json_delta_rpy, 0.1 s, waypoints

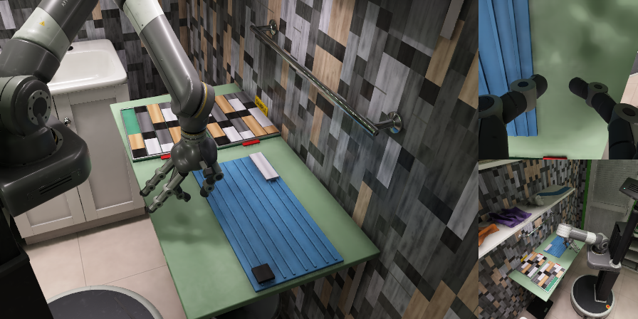R 363 -191 64, 0 1 -100, -92 40 1, 26, tips 0 -25 176, 30 122 159, 0 23 178, -30 125 157. Base. Camera -162 -827 818, 58 53 -62, 70 -72 3

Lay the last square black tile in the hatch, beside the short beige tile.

{"arm": {"position": {"x": -10.0, "y": -72.2, "z": 0.8}, "rotation": {"roll": -0.3, "pitch": -0.1, "yaw": -2.4}, "thumb": {"thumb_x": 0.0, "thumb_y": -0.7, "thumb_z": -0.1}, "index": {"index_x": 0.0, "index_y": 3.2, "index_z": -3.2}, "middle": {"middle_x": 0.0, "middle_y": -0.2, "middle_z": 0.0}, "ring": {"ring_x": 0.0, "ring_y": -0.1, "ring_z": 0.1}}}
